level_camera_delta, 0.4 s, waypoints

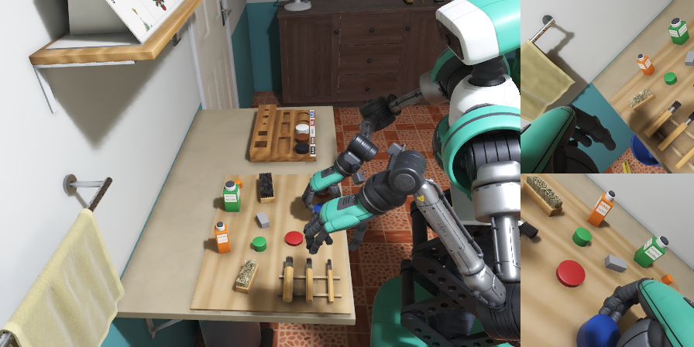R 119 796 929, 0 100 0, -100 0 9, 45, tips 15 15 125, 24 75 126, 7 75 125, -10 41 57, -21 41 52. L 108 595 586, 0 100 1, 96 0 -28, 41, tips 16 -22 124, 21 -67 125, 4 -90 125, -12 -91 122, -27 -92 108. Base. Camera 857, -5 58 81, 100 8 0

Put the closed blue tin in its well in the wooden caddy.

R499486582500500500485t501517498i499492499m500492498r500502499l500501499 L500500501500500500499t500500500i500500500m500500500r500500500l500500500 B500500500
